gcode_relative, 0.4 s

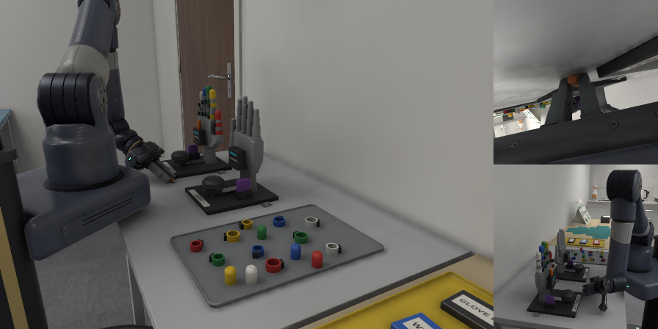R 324 -8 15, 7 -82 -57, 100 9 0, 12. Base. Camera -424 -663 362, 84 45 -30, 47 -88 0

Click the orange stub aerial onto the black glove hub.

G91 G1 X-4.6 Y-18.2 Z24.0 A5.2 B2.8 C-9.5 S0.0
